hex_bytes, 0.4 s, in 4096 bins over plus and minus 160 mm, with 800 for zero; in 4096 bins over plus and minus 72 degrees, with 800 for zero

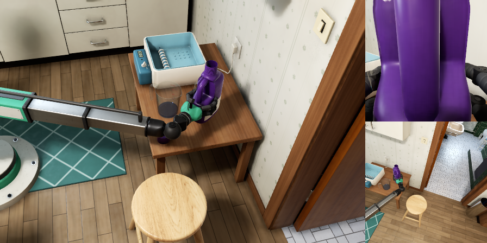R 143 1108 1138, 59 1 81, 81 0 -59, 82, tips 18 -52 146, 18 47 147, -18 46 146, -18 -52 146. Camera 1274, 3 74 67, 100 -4 0

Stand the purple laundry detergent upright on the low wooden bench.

64E7FD801801816800769800800800800800800800800800800800800
